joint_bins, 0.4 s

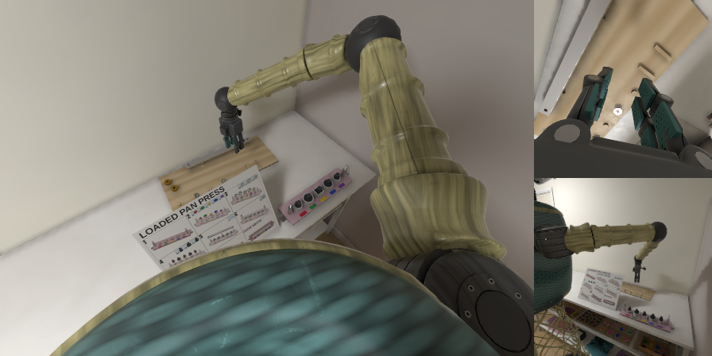R joints 99 28 53 87 -78 -58 -68, 817 -129 142, 0 0 -100, -85 -53 0, 40. Torso joints 837. Base. Head -20 54. Camera 119 -26 855, 55 -20 -81, -34 -94 0

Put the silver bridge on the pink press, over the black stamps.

116 97 137 74 148 116 158 91 129 128 128 128 128 128
